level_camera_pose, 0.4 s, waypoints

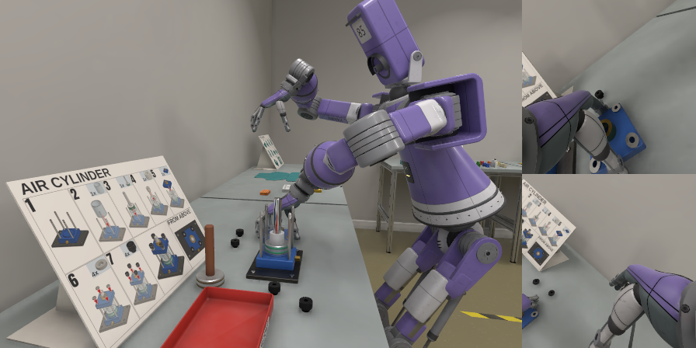R 35 12 1105, 0 100 0, -100 0 2, 96, tips 15 -12 123, 21 106 124, 4 106 125, -13 107 122. L 56 335 919, 0 100 0, 98 0 -20, 96, tips 15 11 123, 24 -102 125, 7 -104 125, -10 -40 66. Base. Camera 350, 0 16 99, 100 0 0
R509503526500600500400500502096t500500500i500500500m500500500r500500500 L514584480500600500598500480096t500500500i500500500m500500500r500500500 B500500500

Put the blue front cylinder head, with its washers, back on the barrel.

L514584480500600500598500480081t500486501i500508500m500510500r500500499
